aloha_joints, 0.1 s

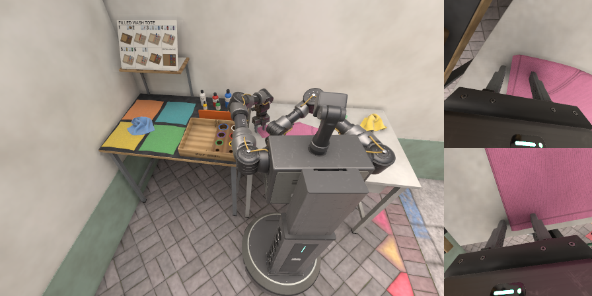R joints 101 -24 -112 105 -62 3 45, 310 103 794, 0 -1 -100, -13 -99 1, 51. L joints 94 10 -113 67 -70 12 -9, 614 141 794, 0 0 -100, 38 -93 0, 50. Torso joints 650. Base. Camera -507 310 1855, 67 7 -74, 4 -100 -6
[1.636, 0.169, -1.979, 1.173, -1.225, 0.210, -0.157, 0.45, 1.762, -0.412, -1.961, 1.832, -1.082, 0.057, 0.785, 0.47, 0.650, 0.000, 0.000, 0.000]

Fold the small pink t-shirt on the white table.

[1.632, 0.168, -1.980, 1.172, -1.222, 0.207, -0.156, 0.42, 1.756, -0.402, -1.964, 1.842, -1.073, 0.043, 0.783, 0.42, 0.649, 0.000, 0.000, 0.000]
